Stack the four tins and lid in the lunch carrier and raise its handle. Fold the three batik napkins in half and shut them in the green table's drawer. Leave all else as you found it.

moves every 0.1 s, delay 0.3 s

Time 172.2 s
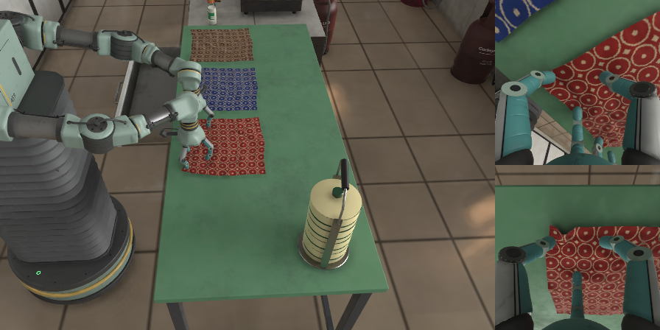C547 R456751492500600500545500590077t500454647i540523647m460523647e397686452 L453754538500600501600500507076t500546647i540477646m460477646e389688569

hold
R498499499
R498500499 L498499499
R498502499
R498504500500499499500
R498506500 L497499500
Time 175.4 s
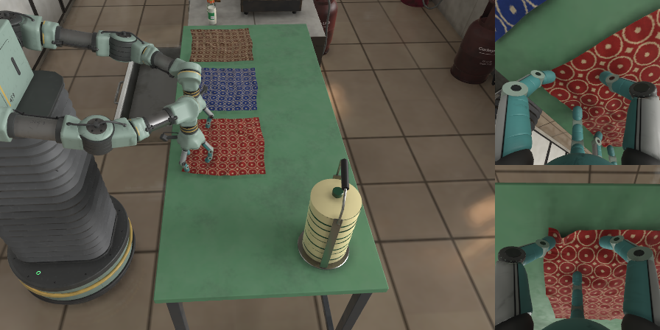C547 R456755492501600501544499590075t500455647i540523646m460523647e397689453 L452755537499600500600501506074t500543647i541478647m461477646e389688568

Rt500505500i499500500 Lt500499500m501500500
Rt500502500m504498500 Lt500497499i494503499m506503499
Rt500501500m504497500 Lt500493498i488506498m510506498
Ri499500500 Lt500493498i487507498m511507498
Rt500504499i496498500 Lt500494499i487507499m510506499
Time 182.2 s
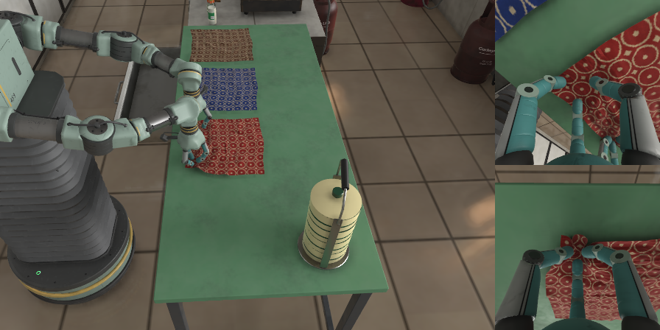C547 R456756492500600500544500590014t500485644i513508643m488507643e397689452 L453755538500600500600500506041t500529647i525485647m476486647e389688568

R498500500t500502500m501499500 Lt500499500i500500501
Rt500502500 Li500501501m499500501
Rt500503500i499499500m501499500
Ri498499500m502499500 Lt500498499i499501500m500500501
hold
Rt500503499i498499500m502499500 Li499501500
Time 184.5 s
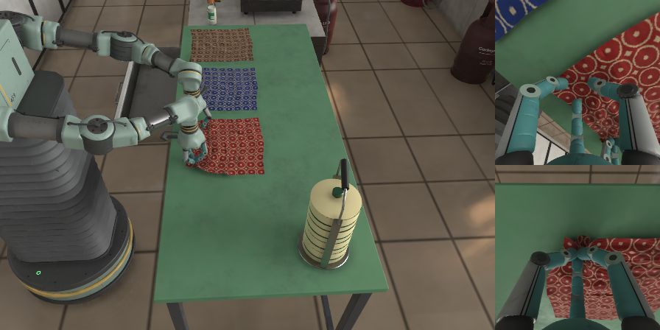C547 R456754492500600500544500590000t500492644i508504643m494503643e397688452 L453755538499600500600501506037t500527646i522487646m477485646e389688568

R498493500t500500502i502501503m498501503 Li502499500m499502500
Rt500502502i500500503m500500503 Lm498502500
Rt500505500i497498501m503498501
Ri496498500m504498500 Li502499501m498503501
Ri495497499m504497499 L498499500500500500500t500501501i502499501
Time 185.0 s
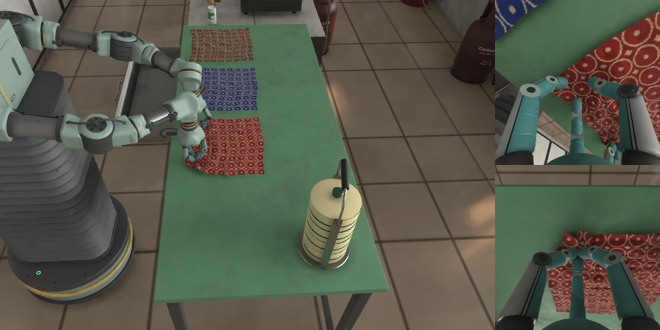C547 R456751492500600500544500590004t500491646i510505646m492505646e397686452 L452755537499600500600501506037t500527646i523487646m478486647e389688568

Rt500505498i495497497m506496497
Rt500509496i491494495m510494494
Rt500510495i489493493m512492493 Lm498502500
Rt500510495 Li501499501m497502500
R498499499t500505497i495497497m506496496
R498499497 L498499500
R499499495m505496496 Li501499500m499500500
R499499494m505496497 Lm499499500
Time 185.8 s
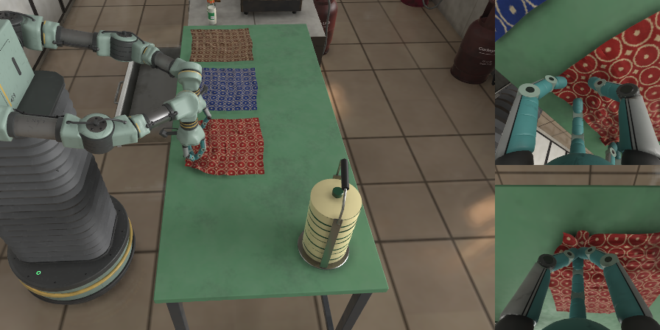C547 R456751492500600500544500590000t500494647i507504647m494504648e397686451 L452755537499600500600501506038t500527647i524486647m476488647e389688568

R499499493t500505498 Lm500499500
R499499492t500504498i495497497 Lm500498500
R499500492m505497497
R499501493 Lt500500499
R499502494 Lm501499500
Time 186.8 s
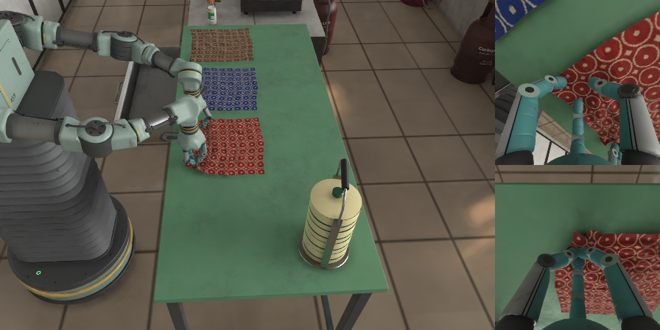C547 R457752487500600500544500590000t500494647i507504647m494505647e397687448 L452755537499600500600501506039t500527646i524486647m476487647e389688568

R498506500t500509495i489494494m511493493
R498505500
R498503500 Li500500499
R498498500t500509496 L498499500
Ri490494494m511493494
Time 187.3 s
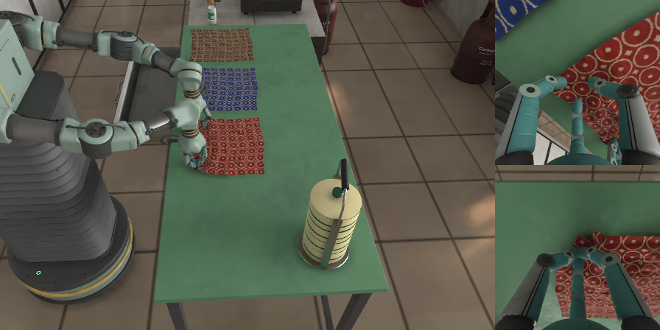C547 R457755487500600500544500590000t500495646i506504646m495504646e397688449 L452755538499600500600501506038t500527647i524486647m477486647e389688568

hold
hold
L498498500
R497499499 Lt500500499
hold
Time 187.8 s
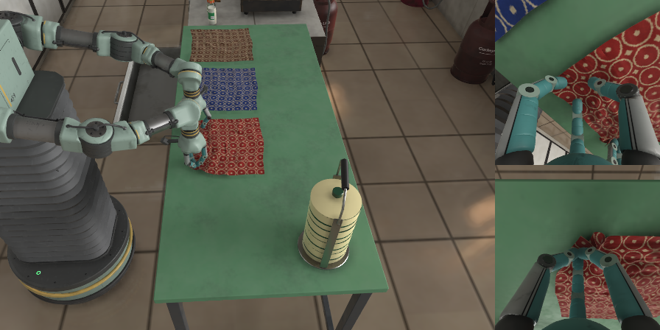C547 R457755487500600500544500590000t500494647i506504647m494504647e397688449 L452755538499600500600501506038t500527647i523487646m477486647e389688568

R497500498 L497499501
R496500497 L496500501
R495500494 L494501503t500500501
R493500492 L493502503
R493500490 L491502504
R492501489 L490502505i500500501
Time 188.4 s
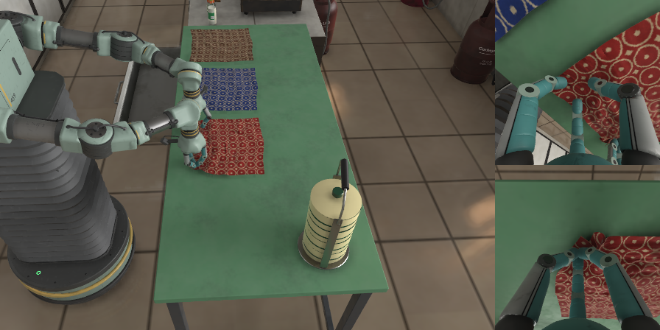C547 R457755486501600500544500590000t500494647i506504647m495505647e397688448 L452755538499600500600501506038t500527646i523487646m476487646e389688569

R492501489 L489502505
R491501488 L488502505t500498499
R491500489 L488502504t500497499
R490501489 L487502503i501499500
R489501491 L488501501t500497499
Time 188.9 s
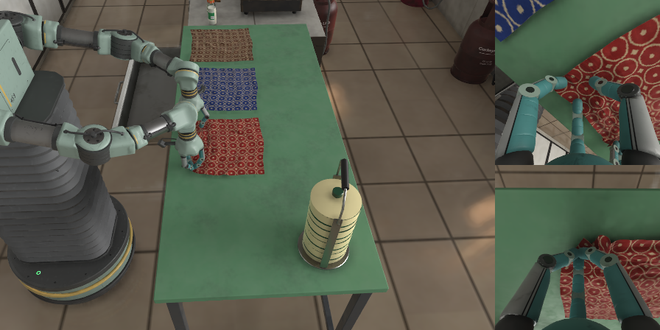C547 R455755483501600500544500590000t500495647i506504647m495505647e396689441 L450755539500600500600500506039t500529647i523487647m477486646e388689574

R488501492 L488501501i502497500
R487501493 L488501500i502497501
R486501494 L488501500
R486501495 L488501500t500501500m499497501
R486501496 L488501500t500501501
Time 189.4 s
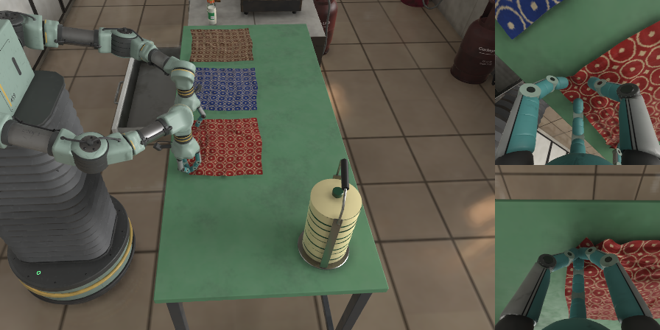C547 R451755480501600500544499590000t500495647i506504647m495505647e395690435 L446755539500600500600500506035t500526646i523488646m477488646e387690578

R486501497 L488501500i502497501m499496501
R486501498 L488501500i502496501
R486501498 L488502500t500499500m499497501
R486501497 L488502500t500498499i501498501
R485501498 L488502500
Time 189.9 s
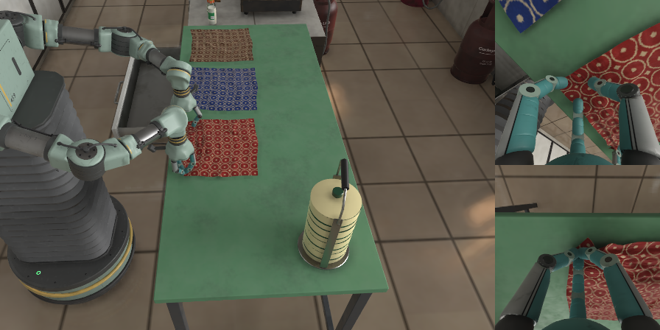C547 R446755478501600500544500590000t500495647i506504647m494505647e394691430 L442755539500600500600500506040t500529647i524486647m477486647e386691582

R485501498 L487502500t500497499m499499501
R485501498 L487501500
R485501498 L488501500t500499500i501497501m499498501
R486501498 L489501500t500501500
R487501498 L489501500t500501500i501497501
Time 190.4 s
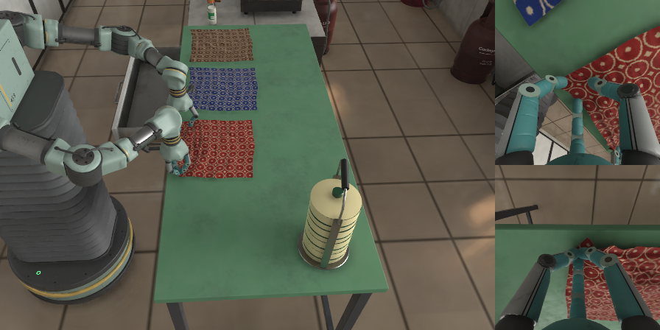C547 R442755478501600500544500590000t500495647i506504647m494505647e393692426 L439755539500600500600500506037t500527646i524487646m477487647e384691585

R489501498 L490501500i501496501m498497500
R491501498
L494502501
hold
Li501496501
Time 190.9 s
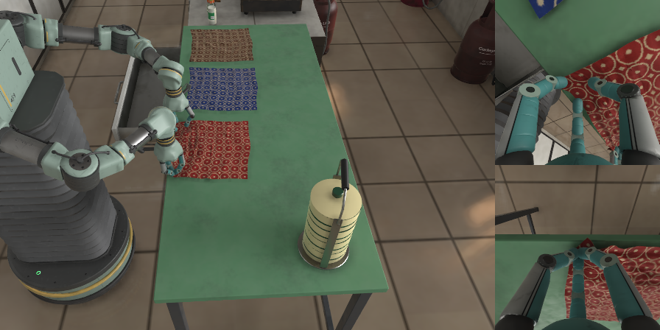C547 R438755477501600500544499590000t500495647i506504647m494505647e392693423 L435755539499600500600501506038t500527646i524487647m477487647e383692587

L497501500m500499501
Li501495501
hold
R497496499t500504497i494496496m506495495 L498500500t500509500i510490501m491494500
R497488499t500481502i514507501m486506501 L498498500t500517500i520486500m482488500
R499481499500496500500t500459502i532518502m465518502 L498494500t500524500i531481498m471482498
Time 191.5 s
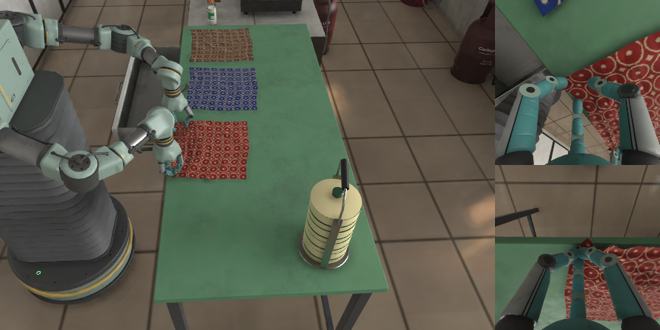C547 R437755477501600500544499590000t500495647i506504647m494505647e392693422 L435755539499600500600501506038t500527646i523486646m476486647e383692587

R502479500500489500500t500456501i537521501m461522501 L498490500t500523500i535480496m468481497
R504484500499482499500i533519499m467519499 L500486501t500515500i516493499m479488497
R505490499499478499500t500482497m481511497 L502484501500501500500i502502501m496499500
R506494499499476499500m491505498 L504486502500502499500i494506502m506504502
R506496499500475499500 L505489502501504499500m507505502
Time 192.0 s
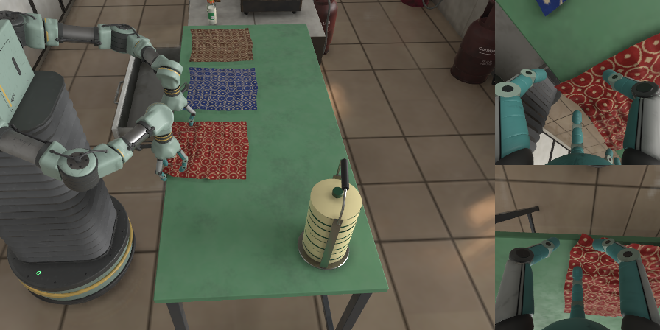C547 R438750477501600500536500593080t500451649i540523648m459524649e393689422 L435753539499600500600501506110t500556647i557465645m443466645e383691588

R505497499500475500500 L506493503501505498500m505503501
R505498499499475499500 L508495503501506498500
R505497498499476499500 L509496504501506498500
R506497499499475499500 L509497504501506498500
R506497499500475499500 L509497504502506498500
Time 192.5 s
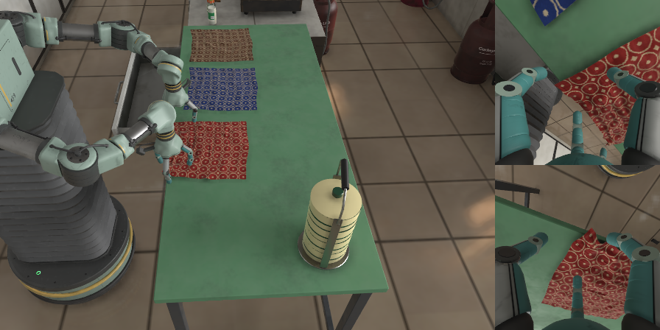C547 R441748476502600499499501600100t500442647i550529647m450529647e394686422 L438749540501600501600499500101t500558647i551471647m449471647e384687587

R505497499500475500500 L509497504502506497500
R505497498499475499500 L509497504502506497500
R505496498499476499500 L509497504501506497500
R505497499499475499500 L509497504501506498500
R505497499500476499500 L510497504501506498500
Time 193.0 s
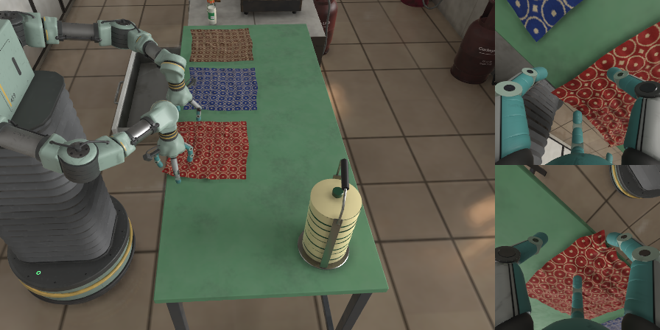C547 R443748476503600499465502594100t500442647i550529647m450529647e395683423 L442749542504600503600496492101t500558647i551471647m450471647e385686586

R506497499500475499500 L510497504501506498500
R506497499500475499500 L509497504501506498500
R506497498499475499500 L509497504501506498500
R506497499499475500500 L509497504501506498500
R506497498498476500500 L509497504501506498500
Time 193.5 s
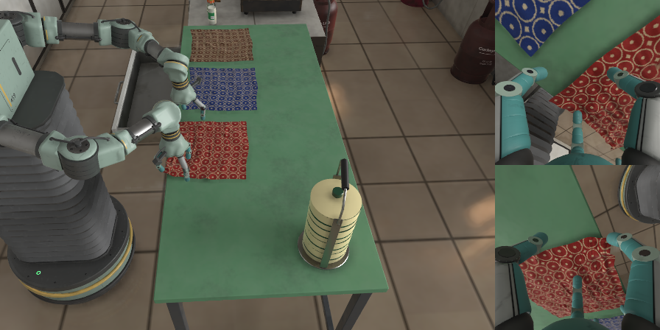C547 R446747475504600500435503576100t500442647i550529647m450529647e395680424 L446748544507600504598494483101t500558647i551471647m450471647e386684585

R507498498498475500500 L509497504501506498500
R508498498498476499500 L509497504501506497500
R508498498498475499500 L509497504501506497500
R508499497498476499500 L509497504501506497500
R508499498497475499500 L509497504502506498500
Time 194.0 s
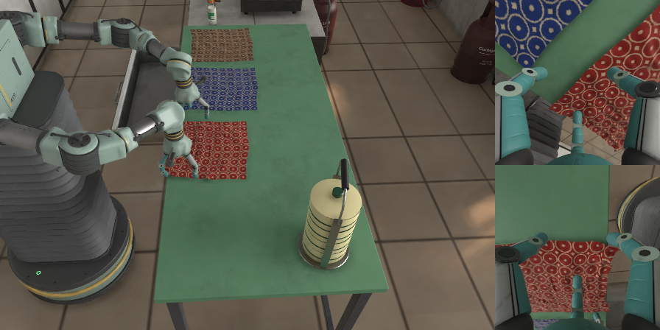C547 R449747475504600499415504552100t500442647i550529647m450529647e396678426 L450748545509599504597492476101t500558647i551471647m450471647e387683584

R508499498497476499500 L509497504502506498500
R508498498497475499500 L509497503502506498500
R508498497498475499500 L509497504501506498500
R508498497498475500500 L509497504501506498500
R507499497498475500500 L509497504501506498500
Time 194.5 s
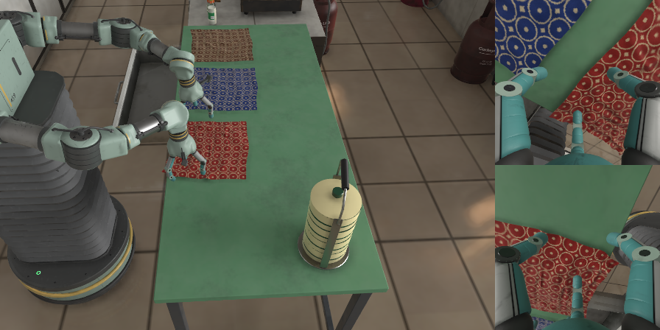C547 R453747474506600497402507520100t500442647i550529647m450529647e397676429 L455747547513599506594490468101t500558647i551471647m450471647e387682582

R508499498497476499500 L509497504501506498500
R508499498497476499500 L509498504501506497500
R508499498497476499500 L508499504501506497500
R508498497498475499500 L508502503501505498500
R507498498498475499500 L507506502
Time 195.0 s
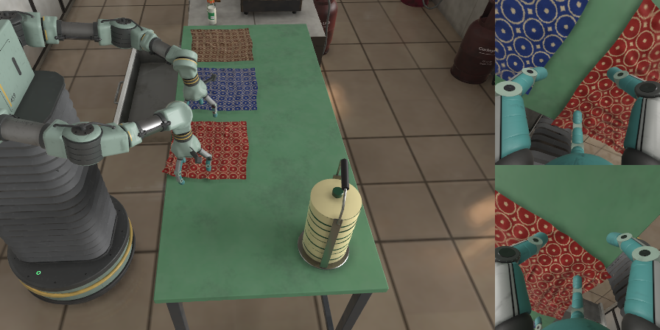C547 R457747473508600496402507482100t500442647i550529647m450529647e398675431 L459747549516598506590487459101t500558647i551471647m450471647e388682580

R508500497498476500500 L507509501
R509504498497477500500 L505511501
R510510498498481500500 L504511501
R510517499 L503509501
R507517500 L502506500
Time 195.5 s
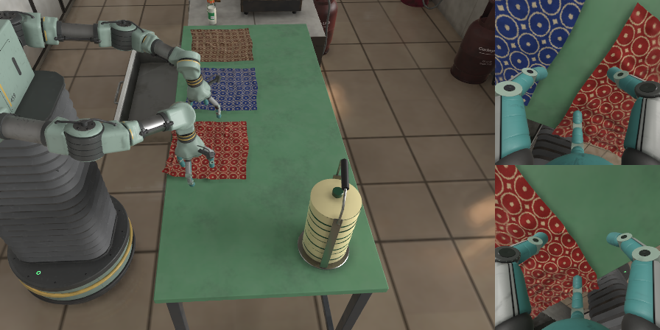C547 R461747472509599496412506453100t500442647i550529647m450529647e398674434 L463749549518598506589487456101t500558647i551471647m450471647e389683577

R504512500
hold
R498500500500500499500
hold
hold
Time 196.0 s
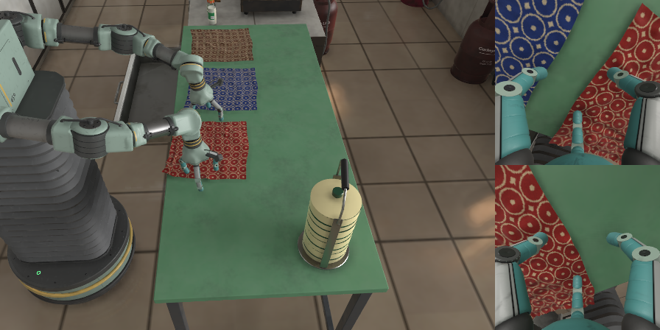C547 R464753472510599496417506444100t500442647i550529647m450529647e398678439 L464752550518598506589487456101t500558647i551471647m450471647e389685575

hold
hold
hold
R499498500
hold
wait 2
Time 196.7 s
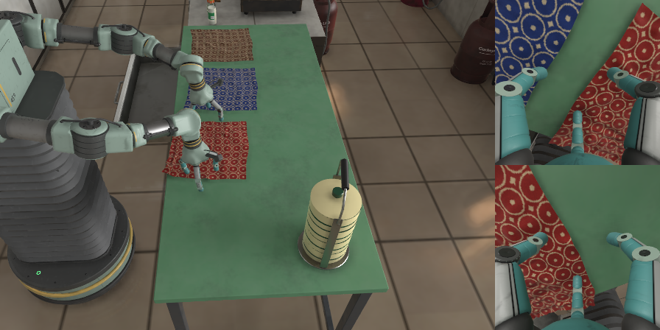C547 R464753472510599496417506444100t500442647i550529647m450529647e398678439 L464752550518598506589487456101t500558647i551471647m450471647e389685575

Rt500497500i503502500m497502500 Lt500502500i501499500m498499500
R498499500t500494500i506503500m495503500 L498499500
R498500500 L498500500t500502500
R498501500 L498501500
R498501500 L498502500i501500500
R498502500 L498502501
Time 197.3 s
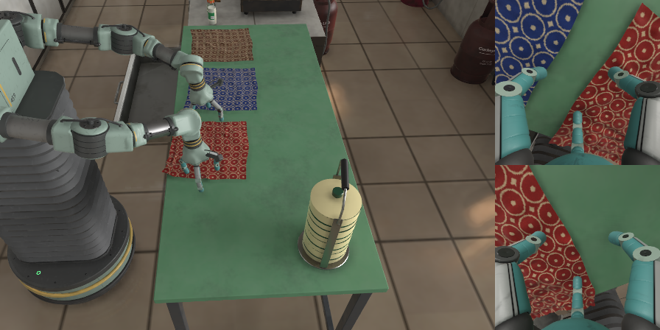C547 R464753472510599496417506444110t500437647i555531647m446531647e398678439 L464753550518598506589487456104t500560647i552470647m448470647e389685574

Rm498501500
R498501500
Lm499499500
R498501500m498501500
R498501499500500500500m497502500 L497501500501501500500
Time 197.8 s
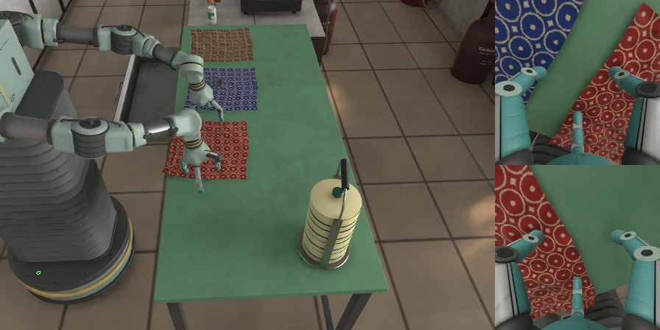C547 R465754472510599496417506444111t500436647i555532647m446531647e398679440 L464753550517598505589487456104t500560647i552470647m448471646e389685574

R498501498500500501500 L495502500501501501500m499498501
R497502498 L493502500501501502500
R495501498499501502500 L491502500500501503500m498497501
R494501498499501502500 L490503501500501504500
R493501498499501502500m498503499 L489503500500501504500m496494500
R493501498499501502500m498504499 L488503500501501504500m495492500
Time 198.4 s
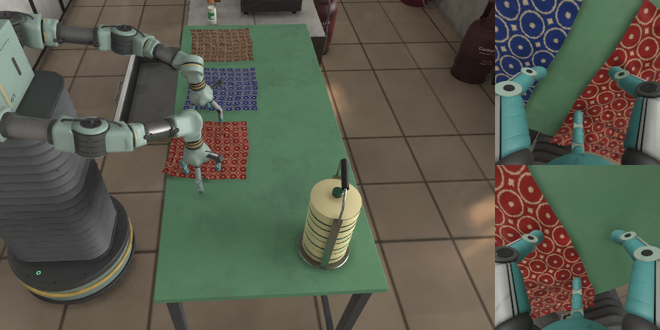C547 R465754471508600497417505444112t500436647i555532647m444530647e398679440 L463753549515599505589489455102t500560647i552470647m450474647e389685574

R492502498 L488503499501501504500m494491500
R492501498500501502500m498505500 L488503500501501504500m493491499
R492501498500501502500 L488503500500501504500m493490499
R492501498500501502500 L487503499500501504500m493490499
R492501498499501502500 L488502499500502504500m493491499
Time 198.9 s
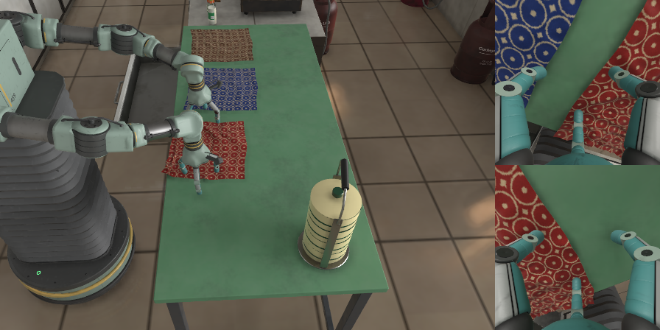C547 R462754470505600496416502446112t500436647i555532647m444531646e398679440 L459754549509599505589494454103t500560647i552470647m450472647e389684574

R491501498499501502500m499504500 L488502499501502504500
R492501498 L488502499501502504500
R492501498500500502500 L489502499501501504500m496497499
R493501498 L490501499500501503500
R494501499500500501500 L492500500m498499500
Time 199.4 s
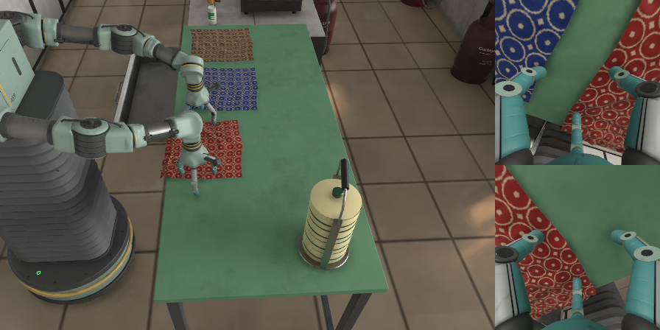C547 R460755470502600496415499448112t500436647i555532647m444532647e398679439 L456755549503600505588499453107t500560647i552470647m446466646e389684574

R495500499 L494500500500500501500m499500500
Lt500499500i499501500m500501500
R497501499499500500500m499503499 L497501500t500495500i493504500m507505501
Lt500490500i487507500m513509501
Lt500488500i485508500m516510501
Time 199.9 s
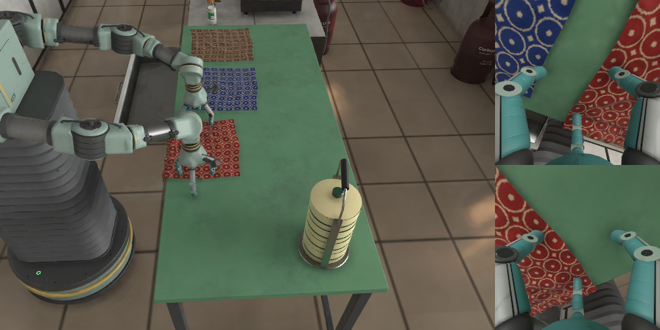C547 R459755470500600496415498448112t500436647i555532647m444533647e398679439 L453755549500600504588502452106t500560647i552470647m445467646e389684574

Lt500493500i492504500m513509501
R498500500m500501500 Li498501500m508506500
Lt500499500
Rm501500501 Lt500497499i500500499m507505499
Lt500497500
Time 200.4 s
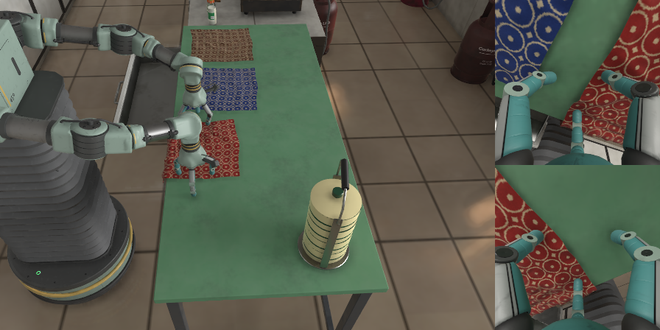C547 R459755470500600496415498448114t500436647i555532647m444534646e398679439 L453755548499600504588503452084t500549647i538478647m452471647e389685574

Lm506504500
Rt500501500m501499501
hold
hold
Rt500504500i497499500m503497500 Lt500496499i497502500m507505500
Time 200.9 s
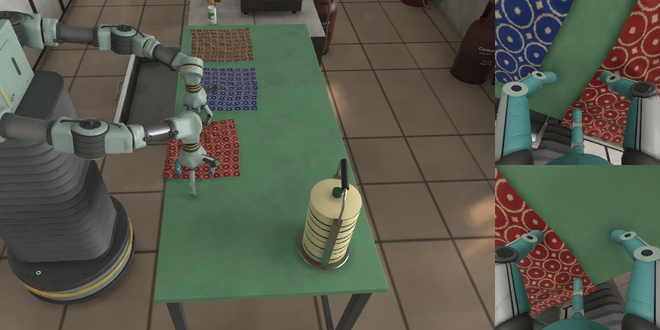C547 R459755470500600496415498448113t500436647i555532647m444534646e398679439 L453755548500600504588502452080t500547647i538478646m455473646e389685574

R498501500t500512500i490495500m510493500 L500501501t500487498i486508498m518511498
R498501501 L500501500t500477494i474515491m531519492
R498501501i490494500m510493500 L500501499t500471491i466520485m540523485
R499501501t500506500i490494500m511493500 L499500498t500474491i471517485m533519485
R498499500500500500500t500506500i490494499m511493500 L498498500500500500500t500509506i513492508m490494507
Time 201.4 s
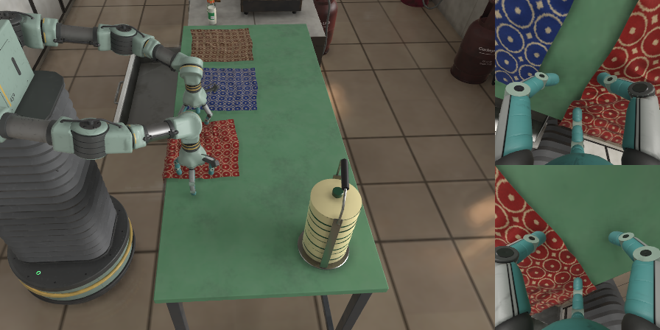C547 R459755470500600496415498448100t500443646i548528647m448531646e398679439 L453755549500600504588502452052t500534644i526485644m468482645e389685574

Rt500507500i496498499m511493500 Lt500507506i508495509m493496509
Rt500508500i496497500m511493500 Lt500499501i498500502m502501502
Rt500510500i497498500m509494500 Lt500480491i475515485m525514485
Rt500505500m504497500 Lt500479491i475515484m525514484
Rt500505500m504497500 Lt500508505i512493508m490494507
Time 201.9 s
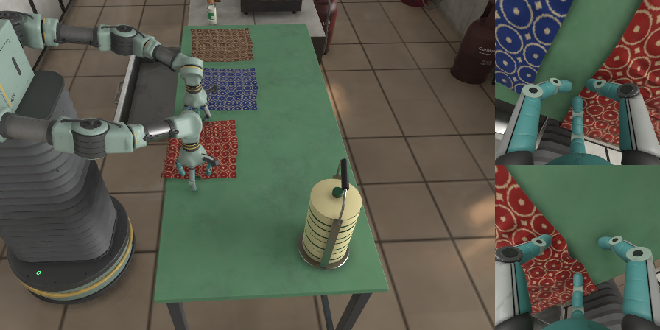C547 R459755470500600496415498448078t500451646i538522646m459524646e398679439 L453756549500600504588502452021t500522644i514492643m485491643e389685574

Ri497498500 Lt500519507i520486509m481487509
Rt500515497i483490495m518489496 Lt500522506i523485507m478485507
Rt500525493i470483488m530482489 Lt500515502
Rt500526492i470483487m531482487 L498500499t500511501m489493502
R498498500t500490503i514508505m488507504 Lt500508500m492495501
